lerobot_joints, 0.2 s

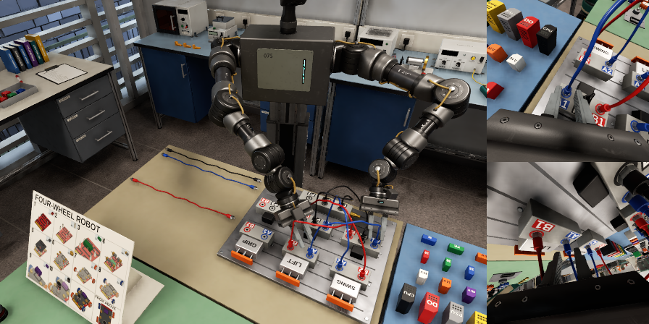R joints 83 -12 -116 48 -26 -5 -60, 706 158 94, 49 49 -72, -61 78 11, 24. L joints 88 54 -123 104 -17 -39 -61, 630 372 83, 73 -1 -69, -2 -100 0, 24. Torso joints 813. Base. Camera 1377 154 940, -75 -21 -62, -23 97 -4
{"right_j1.pos": 83.5, "right_j2.pos": -11.7, "right_j3.pos": -115.7, "right_j4.pos": 48.1, "right_j5.pos": -25.6, "right_j6.pos": -4.7, "right_j7.pos": -59.6, "right_grip.pos": 22, "left_j1.pos": 88.4, "left_j2.pos": 54.4, "left_j3.pos": -122.6, "left_j4.pos": 104.2, "left_j5.pos": -17.1, "left_j6.pos": -38.6, "left_j7.pos": -61.1, "left_grip.pos": 22, "t1.pos": 813.2, "forward.pos": 0.0, "left.pos": 0.0, "turn_left.pos": 0.0}

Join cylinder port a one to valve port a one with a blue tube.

{"right_j1.pos": 88.4, "right_j2.pos": -6.3, "right_j3.pos": -105.0, "right_j4.pos": 57.6, "right_j5.pos": -36.7, "right_j6.pos": -6.2, "right_j7.pos": -44.1, "right_grip.pos": 22, "left_j1.pos": 93.5, "left_j2.pos": 58.3, "left_j3.pos": -121.1, "left_j4.pos": 111.1, "left_j5.pos": -24.8, "left_j6.pos": -39.9, "left_j7.pos": -57.5, "left_grip.pos": 22, "t1.pos": 813.4, "forward.pos": -0.1, "left.pos": 0.0, "turn_left.pos": 0.0}
